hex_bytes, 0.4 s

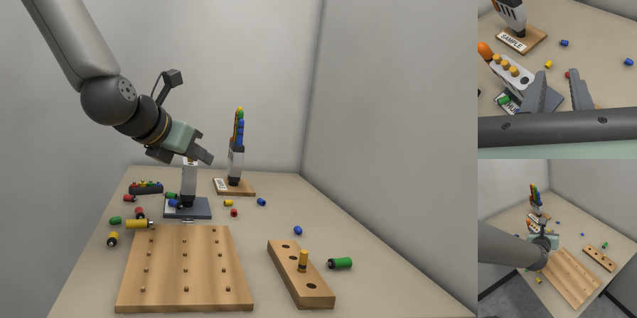R -61 143 677, 55 47 69, 78 0 -62, 26. Base. Camera 281, 2 20 98, 100 -10 0

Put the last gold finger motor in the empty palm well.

6A2D936E06F28C3888C27800800800
